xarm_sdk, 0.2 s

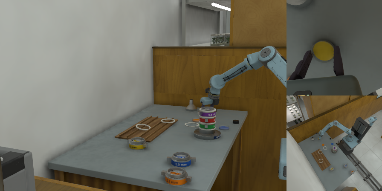R 596 -389 26, 26 -22 -94, -65 -76 0, 54. Base. Camera 182 1540 505, 40 -90 -19, -91 -40 -2
arm.set_servo_cartesian([596.2, -389.4, 25.9, 179.9, -19.9, -40.2])
arm.set_gripper_position(637)
base.move(0.0, 0.0, 0.0)

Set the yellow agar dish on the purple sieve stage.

arm.set_servo_cartesian([592.9, -372.8, 38.5, 180.0, -19.9, -39.2])
arm.set_gripper_position(625)
base.move(0.0, 0.1, 0.0)
